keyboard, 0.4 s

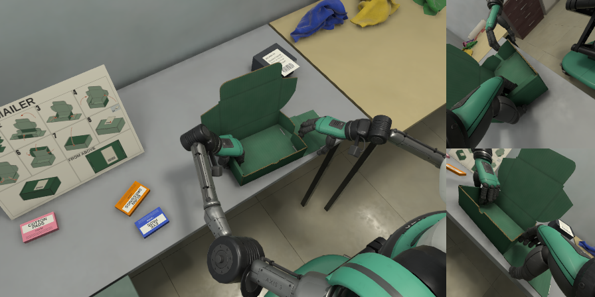R 299 932 593, -28 96 1, -76 -23 61, 60, tips 15 9 124, 21 83 125, 4 84 126, -12 85 122, -28 87 109. L 45 959 528, -1 100 0, -92 -2 -40, 3, tips 16 -40 122, 23 -58 124, 4 -57 124, -12 -56 122, -27 -57 110. Base. Camera 1777, 2 85 52, 100 -2 0

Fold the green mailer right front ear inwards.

R> a27 f1 s39 index 0 1 0 L> x3
